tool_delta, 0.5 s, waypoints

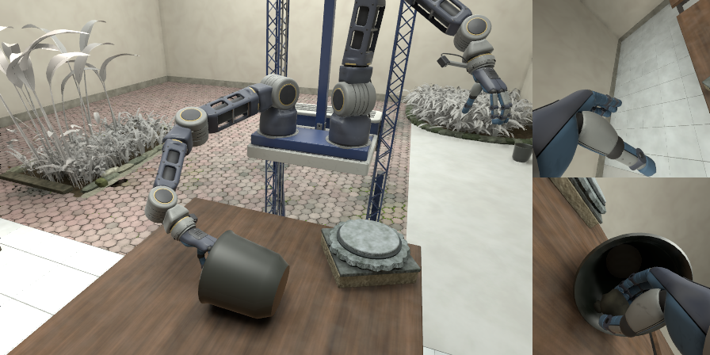R -120 576 659, 25 91 -34, 84 -38 -38, 32, tips 13 15 104, 18 62 105, 3 59 105, -11 56 102. L 558 238 871, 0 100 0, -28 0 96, 81, tips 13 10 103, 18 -89 104, 3 -89 105, -11 -90 102. Camera 639, 0 44 90, 100 -1 0

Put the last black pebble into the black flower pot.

R510570551497499500485t500515497i500492498m500497499r500497499 L500500500
